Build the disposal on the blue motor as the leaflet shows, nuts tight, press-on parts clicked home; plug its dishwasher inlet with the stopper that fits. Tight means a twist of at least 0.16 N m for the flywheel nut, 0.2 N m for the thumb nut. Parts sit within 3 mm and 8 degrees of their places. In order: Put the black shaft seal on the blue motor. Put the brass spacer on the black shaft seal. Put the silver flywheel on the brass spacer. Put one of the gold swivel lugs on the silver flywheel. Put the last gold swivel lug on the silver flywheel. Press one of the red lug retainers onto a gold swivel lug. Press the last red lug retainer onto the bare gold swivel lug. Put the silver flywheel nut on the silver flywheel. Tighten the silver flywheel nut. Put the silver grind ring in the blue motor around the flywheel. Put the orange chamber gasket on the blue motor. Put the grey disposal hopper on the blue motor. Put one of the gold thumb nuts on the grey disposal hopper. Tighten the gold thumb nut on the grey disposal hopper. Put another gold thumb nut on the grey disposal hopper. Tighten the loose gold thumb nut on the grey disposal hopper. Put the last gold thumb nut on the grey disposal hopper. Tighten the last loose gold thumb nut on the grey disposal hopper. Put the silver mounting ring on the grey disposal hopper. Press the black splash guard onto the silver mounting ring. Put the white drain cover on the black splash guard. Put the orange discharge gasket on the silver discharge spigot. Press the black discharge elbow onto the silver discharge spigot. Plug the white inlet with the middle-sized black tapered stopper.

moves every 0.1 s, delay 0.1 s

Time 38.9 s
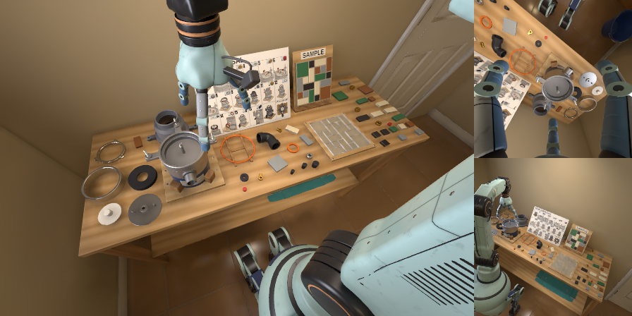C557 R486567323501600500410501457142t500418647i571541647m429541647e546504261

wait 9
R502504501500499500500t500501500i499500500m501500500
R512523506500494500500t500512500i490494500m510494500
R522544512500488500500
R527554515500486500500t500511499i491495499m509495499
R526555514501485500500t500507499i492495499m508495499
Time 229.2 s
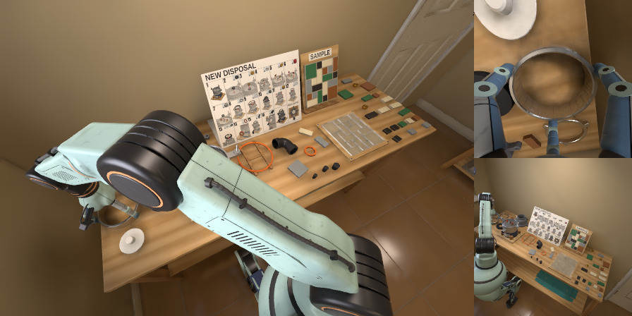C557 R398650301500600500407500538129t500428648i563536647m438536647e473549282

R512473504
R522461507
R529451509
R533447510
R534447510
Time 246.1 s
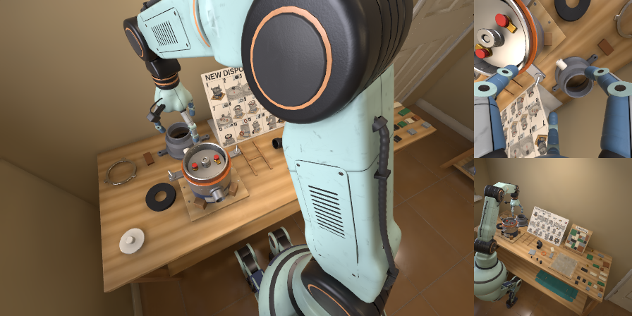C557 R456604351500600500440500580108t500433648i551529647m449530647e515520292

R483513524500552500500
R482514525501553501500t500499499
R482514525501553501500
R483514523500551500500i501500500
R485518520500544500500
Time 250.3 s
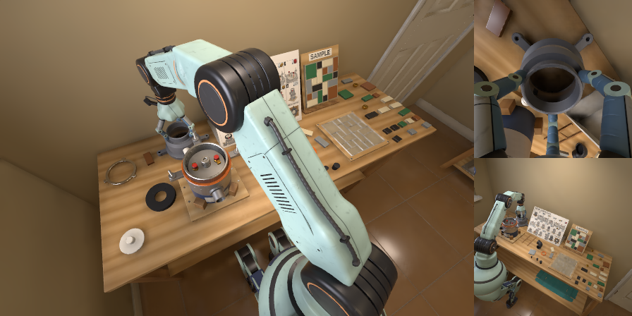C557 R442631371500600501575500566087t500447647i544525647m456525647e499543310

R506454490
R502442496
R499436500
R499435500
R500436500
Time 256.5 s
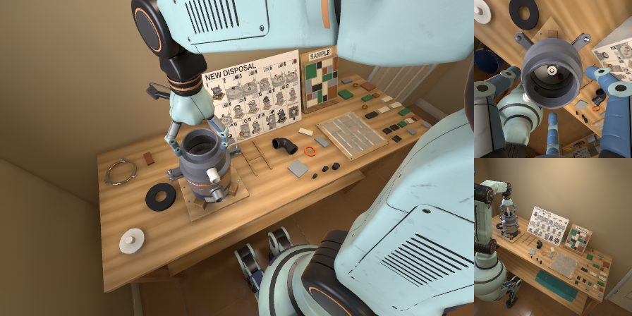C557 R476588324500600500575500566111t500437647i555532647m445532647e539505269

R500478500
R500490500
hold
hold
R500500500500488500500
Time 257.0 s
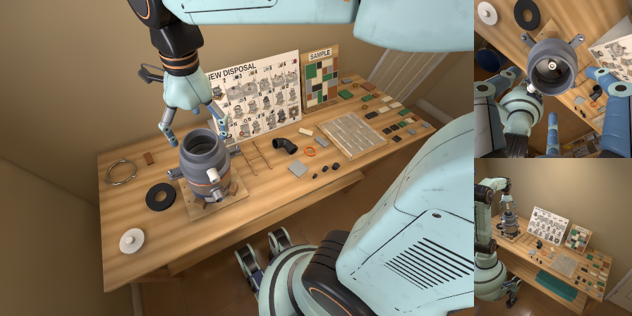C557 R476579324500600500575500566111t500437647i555532647m445532647e540505268

R500499500500476500500
R500499500500472500500
R499500500500474500500
R499500500500484500500
R500500500500495500500
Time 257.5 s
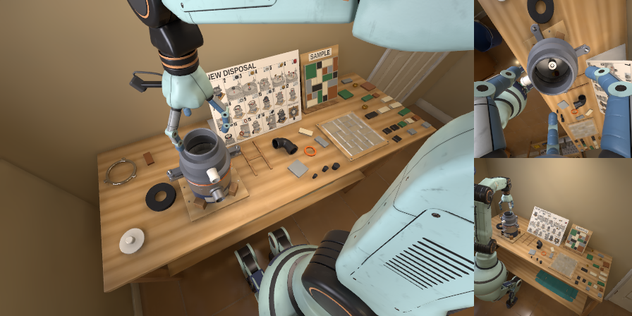C557 R476579324500600500546500589111t500437647i555532647m445532647e540505268

hold
hold
hold
B500498500
B500495500
B500491500
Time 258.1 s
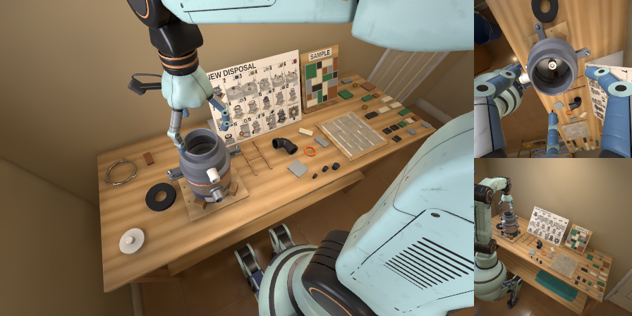C557 R476579324500600500542500591111t500437647i555532647m445532647e540505268

B500487500
B500484500
B500480500
B500477500
B501474500
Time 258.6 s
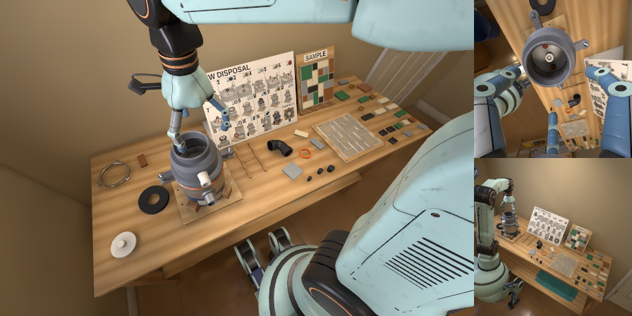C557 R476579324500600500542500591111t500437647i555532647m445532647e540505268

B501472499
B500469499
B500467500
B500465500
B500464500
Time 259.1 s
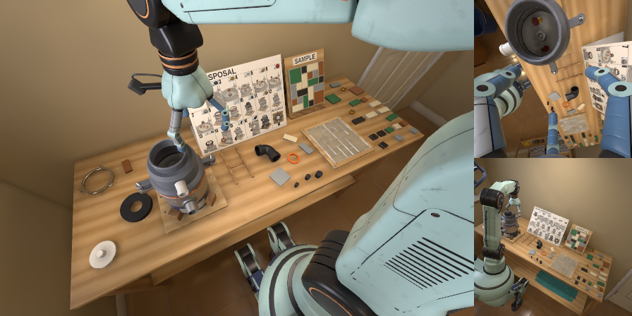C557 R476579324500600500542500591111t500437647i555532647m445532647e540505268

B500462500
B501461500
B501461499
B501461499
B500461500
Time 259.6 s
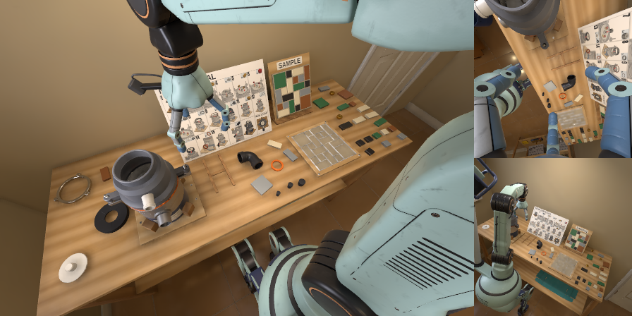C557 R476579324500600500542500591111t500437647i555532647m445532647e540505268

B500462500
B500463500
B500464500
B500465500
B501468499
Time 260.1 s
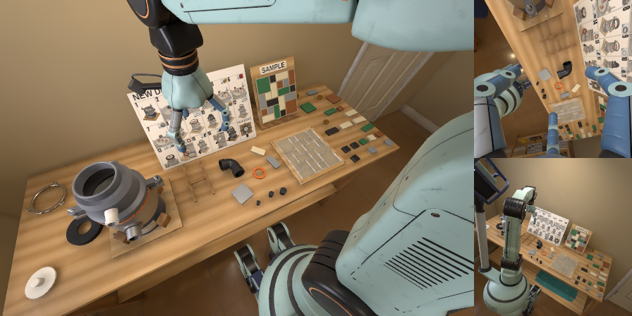C557 R476579324500600500542500591111t500437647i555532647m445532647e540505268

B501471499
B500473500
B500476500
B500479500
B500482500
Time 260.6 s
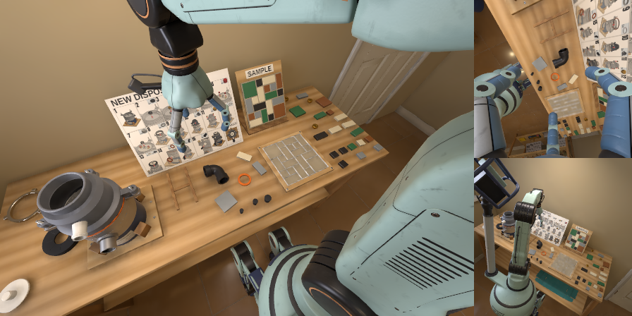C557 R476579324500600500542500591111t500437647i555532647m445532647e540505268

B500485500
B500488500
B500492500
hold
hold
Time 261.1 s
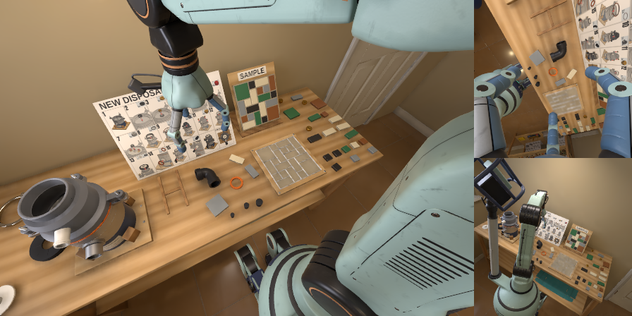C557 R476579324500600500542500591111t500437647i555532647m445532647e540505268

R502502502
R520509513
R539518526
R548522531
R549523532
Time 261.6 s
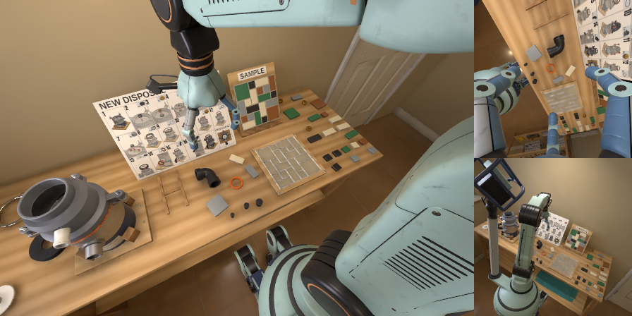C557 R484583330500600499542501591111t500437647i555532647m445532647e541505267

R548522532
R549523533501500499500
R548523533
R548523532
R548523531501500499500
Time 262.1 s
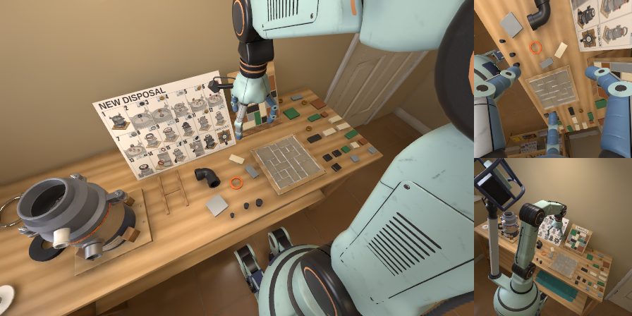C557 R510595347499600499542501591111t500437647i555532647m445532647e539506271

R548524531
R547525531
R547527531
R547529531
R545530530
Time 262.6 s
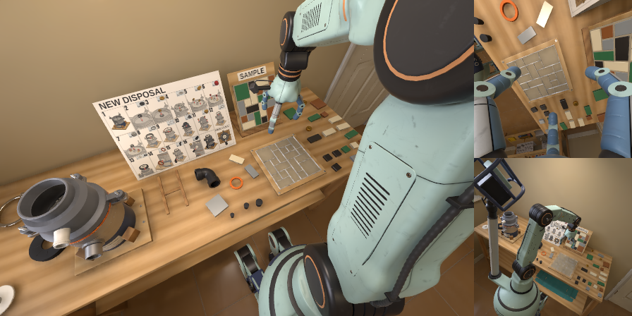C557 R535608364499600499542501591111t500437647i555532647m445532647e540510286

R546530531
R545530531
R545530530
R545530530
R546531530
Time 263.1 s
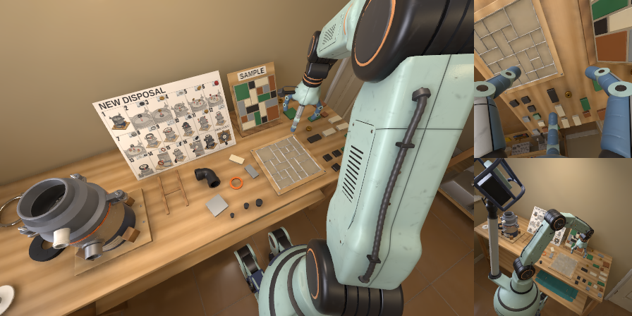C557 R559624380499600499541501591111t500437647i555532647m445532647e547521305

R545531529
R539533525
R530533520502500499500
R516522511
hold
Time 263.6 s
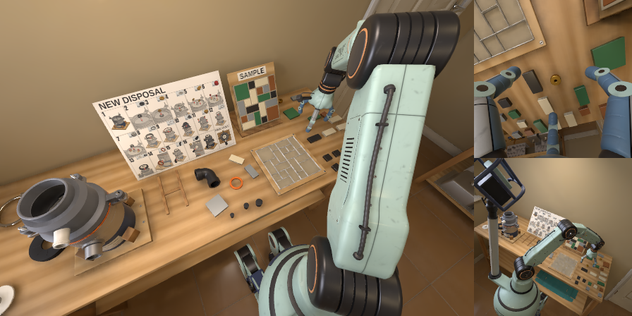C557 R580641394499600499542501591111t500437647i555532647m445532647e558536322

hold
hold
R500503501500501500500t500508500i496497500m505497500
R500506501500502500500t500514500i491494500m510494500
R499507500500502500500t500512500i490494500m510494500
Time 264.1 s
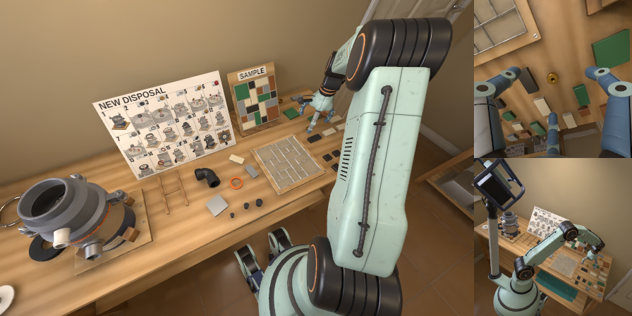C557 R582643395500600500542500591109t500438647i555532647m446531647e559538323

R499506500500502500500i490495500m510494500
R500506500500502500500t500502500i490495500m510494500
R500508500500502500500t500502500i490494500m510494500
R500511500t500504500i490494500m510494500
R500514500500501500500t500511500i489494500m511494500
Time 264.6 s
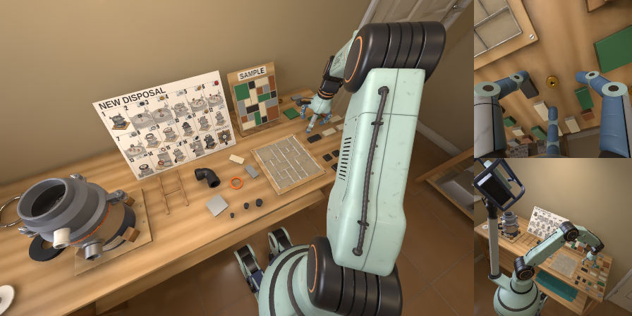C557 R581647395500600500545500589078t500450647i540523647m461522647e559539324

R500516500t500512500i489494500m511494500
R500515500t500512500i489494500m510494500
R500509500t500513500i495497500m505497500
R500503500t500505499i498499499m502499499
Rt500508498i489494496m511494496
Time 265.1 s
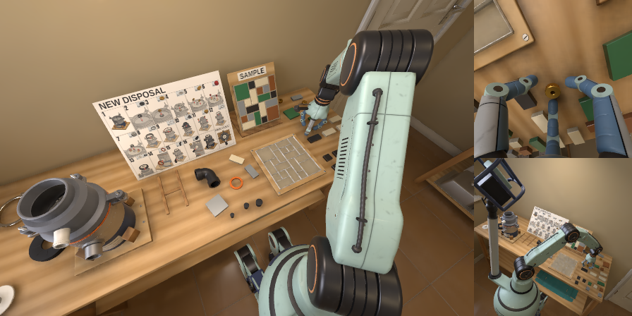C557 R581654395500600500546500589045t500466647i525515647m475514647e560542327

Rt500504500i498499500m501499500
Rt500508498i491494497m509495497
Rt500503501i499499502m501499502
Rt500503501i498499501m502499501
Rt500502502i499500502m501499502
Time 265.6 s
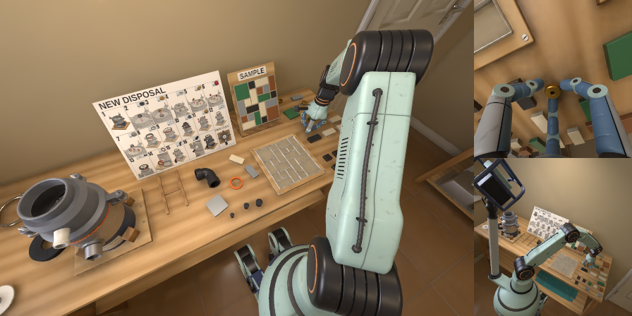C557 R581654395500600500546500589027t500476645i518510645m482510645e560542327

Rt500504500i497498500m503498500
Rt500506500i496497500m504498500
Rt500506500i496497500m505497500
Rt500503500i499500500m501500500
Rt500504498i495497497m505497497
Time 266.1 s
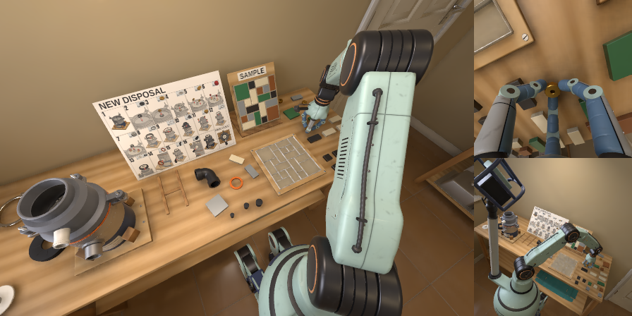C557 R581654395500600500546500589021t500480648i516509647m484509647e560542327

Rt500508496i490494494m510494494
Rt500511494i486492492m514491492
Rm513492493
Rt500510495
hold
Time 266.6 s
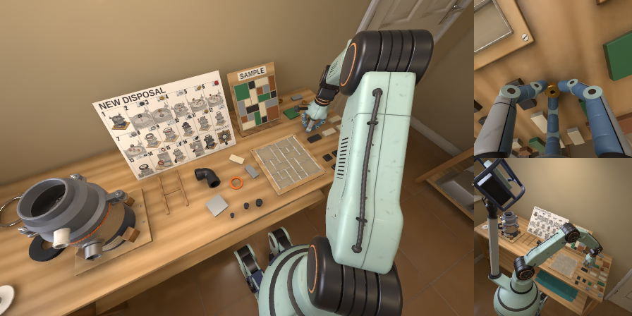C557 R581654395500600500546500589019t500482646i515509646m485509646e560542327

hold
R499495499500499500500
R494489496500497500500
R480485488500492500500
R466484480499485500500
R455482474499480500500
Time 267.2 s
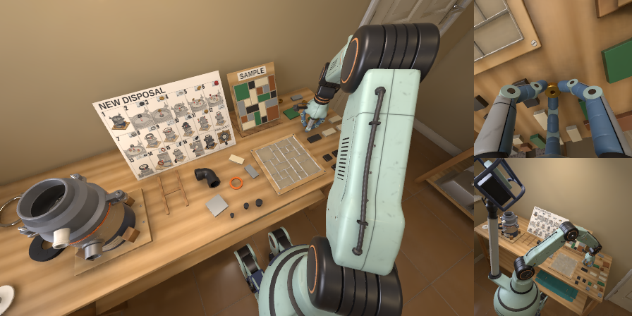C557 R577650392500600500541500591019t500482646i515509646m485509646e557538324

R450482471500478500500
R448482469500477500500
R449483469499478500500
R448482469499477500500
R447482469499477501500
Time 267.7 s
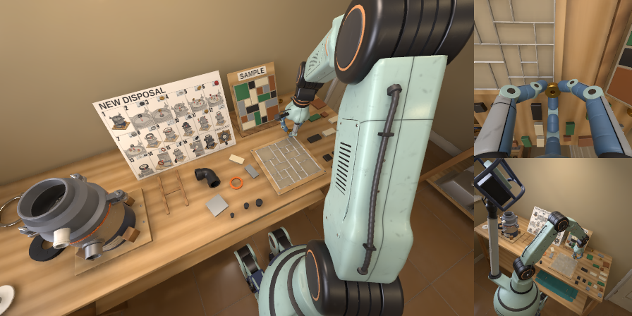C557 R552641377501600501502499600019t500482646i515509646m485509646e544524310

R448482470499477501500
R449483470499477500500
R448483470499478500500
R447482469499477501500
R448482470499477501500
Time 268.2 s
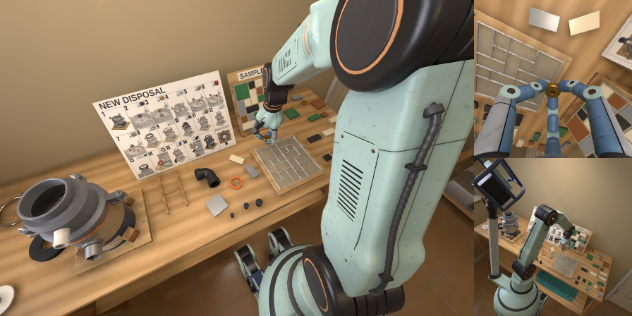C557 R524631360501600500460500592019t500482646i514509646m485508646e535514294

R448482469499477501500i488491494m513493493
R447482469499477501500
R448483469499477501500
R448483470499478501500
R448482470499477501500
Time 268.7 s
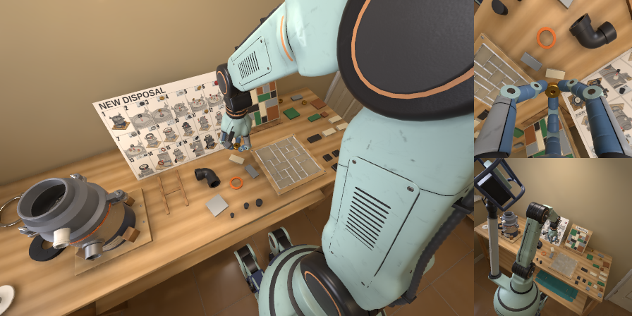C557 R496622343501600500425500566019t500481646i515508646m486509646e532510282

R448482469499477501500
R447483469499477501500
R446483469499477501500
R447483470499477500500
R448483469499477500500
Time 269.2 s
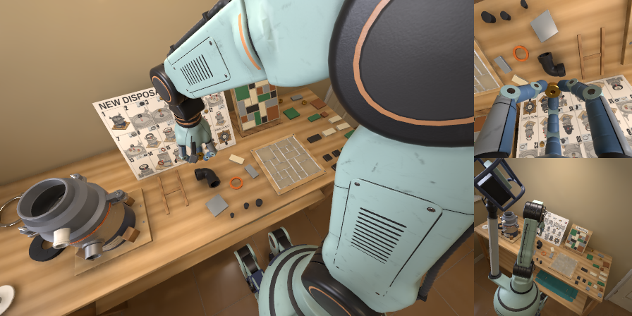C557 R468613327500600500404500529019t500481646i515508646m486509646e528510278

R447483469499477501500i487493493m512492493
R448484469499477501500
R448484469499477501500
R448485470500478501500
R449486470500478501500
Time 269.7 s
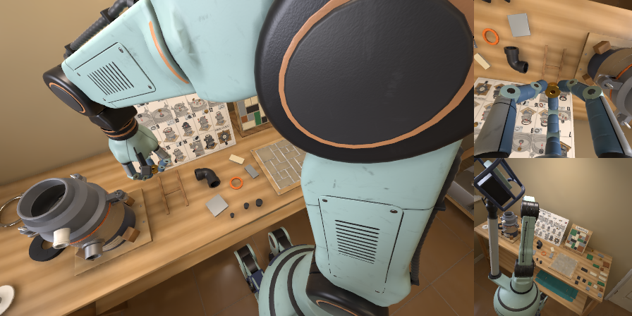C557 R440603310501600500401501486019t500481646i515509646m486509646e515513278

R457494474499481501500
R466502479499485501500
R481504489500492501500
hold
hold
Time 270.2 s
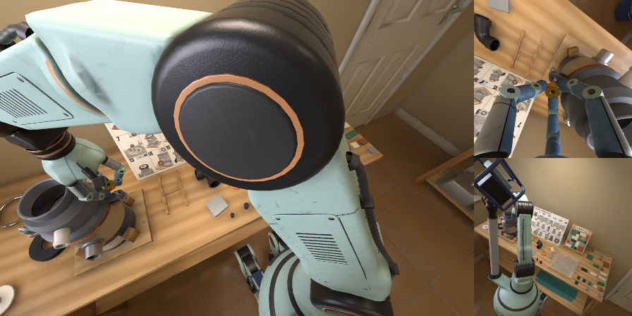C557 R420601298501600500410500457019t500481646i515509646m486509646e502520277

hold
hold
hold
R500501500
R500503500
R499505500
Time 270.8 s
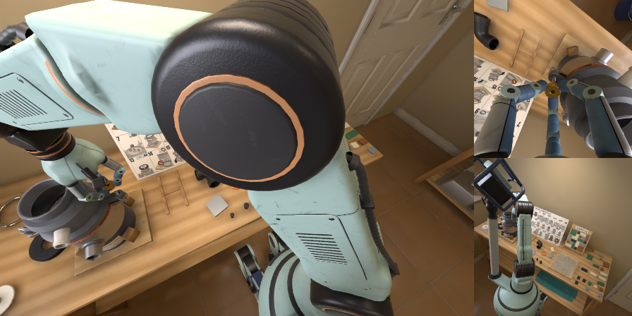C557 R420601298500600500410500457019t500481646i515509646m486509646e502520277

R499505499
R500505499
R500505499
R500505500
R499505500
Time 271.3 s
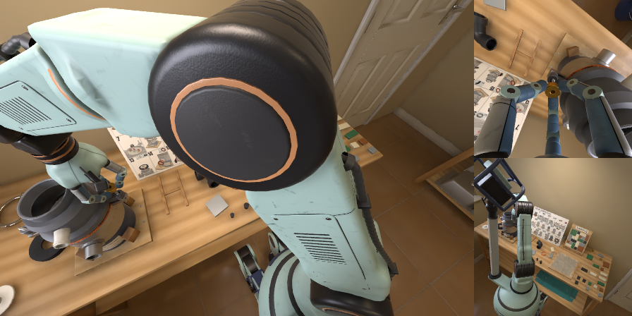C557 R420604297500600500410500457019t500481646i515509646m486509646e501520277

R499505500
R500505500
R500500500
hold
hold
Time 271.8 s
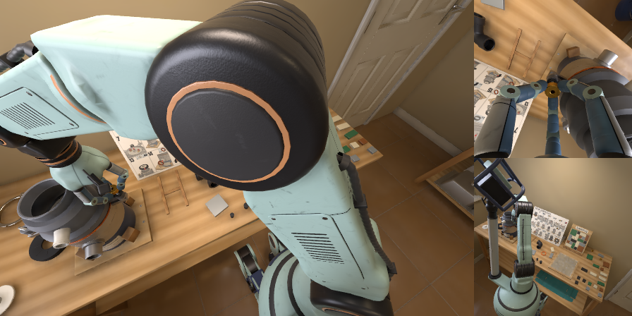C557 R420606297500600500410500457019t500481646i515508646m486508646e500520277

hold
hold
hold
hold
R500501501
R500503501
